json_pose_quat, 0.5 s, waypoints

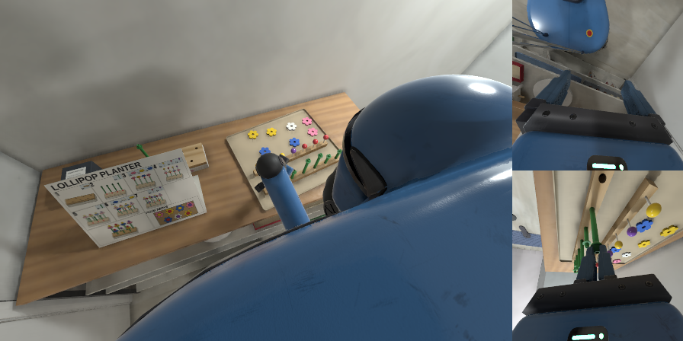R 344 -351 149, 18 -50 -84, 94 34 0, 10. L 137 215 74, 0 0 -100, 0 100 0, 94. Base. Camera 84 -38 824, 41 -29 -87, -58 -82 0
{"right": {"position": [0.344, -0.351, 0.149], "rotation": [0.228, 0.550, 0.787, -0.160], "gripper": 0.010}, "left": {"position": [0.137, 0.215, 0.074], "rotation": [0.001, -0.001, -1.000, 0.001], "gripper": 0.094}, "base": [0.000, 0.000, 0.000]}

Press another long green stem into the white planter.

{"right": {"position": [0.350, -0.343, 0.199], "rotation": [0.231, 0.544, 0.791, -0.157], "gripper": 0.000}, "left": {"position": [0.137, 0.215, 0.073], "rotation": [-0.003, 0.001, -1.000, 0.000]}, "base": [0.000, 0.001, 0.000]}
